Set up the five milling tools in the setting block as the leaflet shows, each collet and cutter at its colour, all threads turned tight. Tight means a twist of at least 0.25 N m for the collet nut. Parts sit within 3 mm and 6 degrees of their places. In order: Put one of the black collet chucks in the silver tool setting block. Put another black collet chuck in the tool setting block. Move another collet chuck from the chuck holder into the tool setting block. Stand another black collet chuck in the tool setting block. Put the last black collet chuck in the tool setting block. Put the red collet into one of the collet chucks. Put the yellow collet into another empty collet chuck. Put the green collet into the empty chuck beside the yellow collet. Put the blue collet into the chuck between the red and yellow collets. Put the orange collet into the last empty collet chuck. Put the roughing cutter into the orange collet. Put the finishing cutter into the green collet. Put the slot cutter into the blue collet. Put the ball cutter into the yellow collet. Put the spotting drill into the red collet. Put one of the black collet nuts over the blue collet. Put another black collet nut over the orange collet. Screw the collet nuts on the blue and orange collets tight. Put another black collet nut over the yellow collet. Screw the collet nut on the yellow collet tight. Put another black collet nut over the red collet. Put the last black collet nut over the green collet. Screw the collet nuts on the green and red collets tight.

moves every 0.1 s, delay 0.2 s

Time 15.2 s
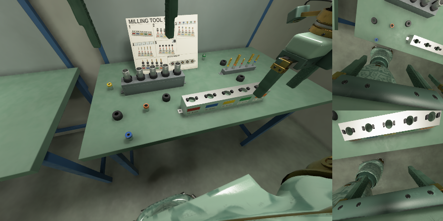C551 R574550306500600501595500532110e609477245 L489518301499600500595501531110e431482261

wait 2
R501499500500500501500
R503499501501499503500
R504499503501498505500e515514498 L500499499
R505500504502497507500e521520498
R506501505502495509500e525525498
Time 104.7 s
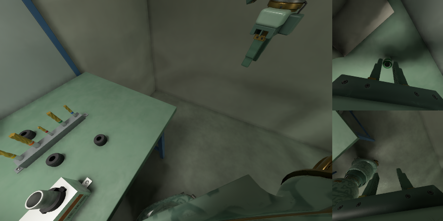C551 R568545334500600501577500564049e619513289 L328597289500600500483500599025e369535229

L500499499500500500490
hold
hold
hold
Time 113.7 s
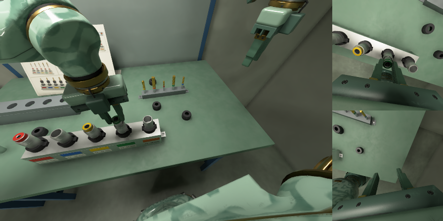C551 R568544334500600501577500564049e619513288 L464570295499600500595501530025e398514265

L500502499
hold
hold
L500501499500500500518
hold
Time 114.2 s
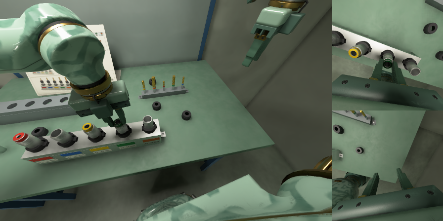C551 R568544334500600501577500564049e619513288 L465572295500600501595500530025e398515266

hold
hold
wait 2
L499489500
L495479499500499500500
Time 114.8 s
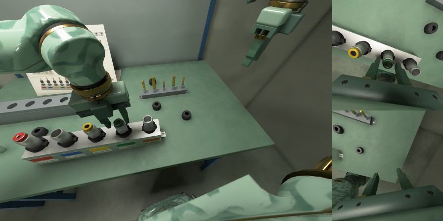C551 R568544334500600501577500564049e619513288 L465572295500600501595500530043e398515266

L480479494500494500500
L463485489500488500504
L452493486500485499500
L449499485500485500500
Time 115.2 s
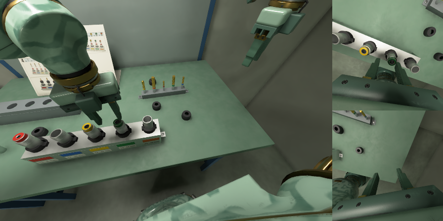C551 R568545334500600501577500564049e619513288 L456565293500600501592500538047e391511259

L448502485499484501500
L448502485499484501500
L447502484500484500500
L448502483500484500500
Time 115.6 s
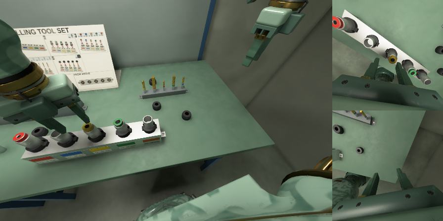C551 R568545334500600501577500564049e619513288 L434565287500600501581500558047e377514241

L448502482500483501500
L448502482499483501500
L448502481499484501500
L449502480500484501500
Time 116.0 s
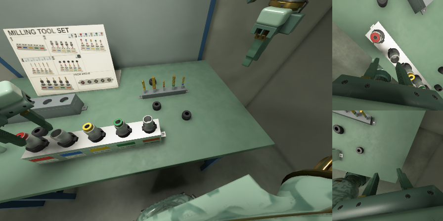C551 R568544334500600501577500564049e619513288 L412566280501600501565499576047e369520221

L449502479500484501500
L449502479499483501500
L449502479499483501500
L449502479499484501500
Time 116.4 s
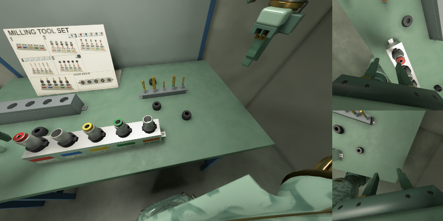C551 R568544334500600501577500564049e619513289 L391566272501600501545499589047e367527204

L449502479499484501500
L449502479499484501500
L449502479499484502500
L449502478499483502500
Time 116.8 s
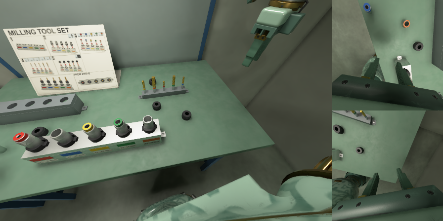C551 R568544334500600501577500564049e619513288 L369567263501600501523499597047e367533193

L449504478499483501500
L449507479500484501500
L452515480500485501500
L458525482499487501500
